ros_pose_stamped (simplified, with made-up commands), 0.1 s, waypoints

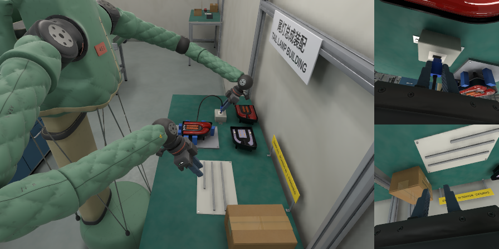R 556 -356 1006, 57 0 -82, 0 100 0, 30. L 710 284 880, -53 0 -85, -1 -100 0, 22. Base. Camera 537 -925 1616, -3 81 -58, 100 4 0
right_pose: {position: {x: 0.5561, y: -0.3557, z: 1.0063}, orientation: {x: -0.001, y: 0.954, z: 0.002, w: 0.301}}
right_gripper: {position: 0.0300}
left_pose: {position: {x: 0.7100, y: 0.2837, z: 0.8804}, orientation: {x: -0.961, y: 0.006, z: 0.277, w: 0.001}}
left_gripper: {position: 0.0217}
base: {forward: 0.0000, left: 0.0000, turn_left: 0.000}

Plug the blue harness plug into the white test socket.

right_pose: {position: {x: 0.5570, y: -0.3568, z: 1.0053}, orientation: {x: -0.001, y: 0.954, z: 0.001, w: 0.301}}
left_pose: {position: {x: 0.7076, y: 0.2847, z: 0.8754}, orientation: {x: -0.962, y: 0.005, z: 0.274, w: 0.000}}
left_gripper: {position: 0.0000}
base: {forward: 0.0004, left: 0.0005, turn_left: 0.000}
